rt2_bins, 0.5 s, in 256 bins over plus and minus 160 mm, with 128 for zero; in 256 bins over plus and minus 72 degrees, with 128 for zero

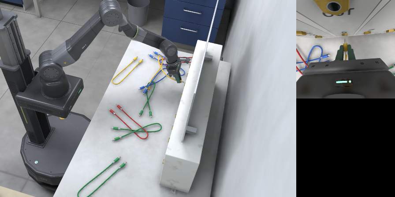R 712 246 879, 38 0 -93, 0 -100 0, 12. Base. Camera 805 -1040 2190, -13 64 -76, 96 27 6

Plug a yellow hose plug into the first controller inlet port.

0 148 128 128 128 129 128 254 128 128 128
